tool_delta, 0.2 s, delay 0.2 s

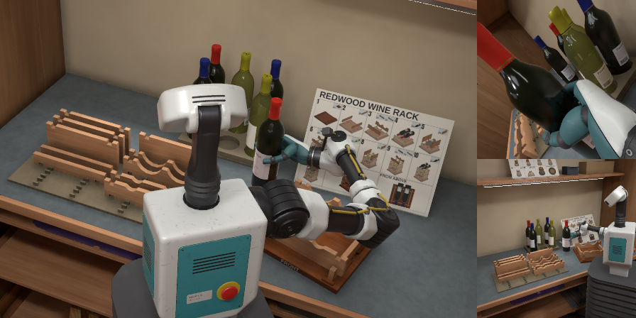R 179 1101 1477, -94 21 -27, -28 -1 96, 59, tips 14 8 124, 20 82 125, 3 83 125, -13 86 122, -29 88 109. Base. Camera 1262, 6 61 79, 100 -10 0

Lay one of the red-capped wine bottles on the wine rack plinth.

R525503484507475490485t503540492i500477496m501485497r501494500l501495501
